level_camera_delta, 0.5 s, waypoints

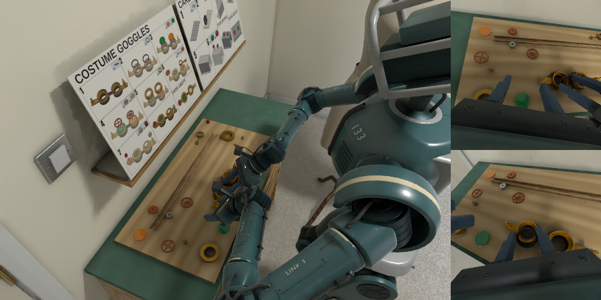R 6 846 657, -71 70 -11, -16 -1 99, 42. L -32 805 534, -53 76 38, 57 -1 82, 60. Base. Camera 911, 0 71 70, 100 0 0

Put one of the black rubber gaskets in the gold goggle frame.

R482509498500500500499 L500500500 B500500500
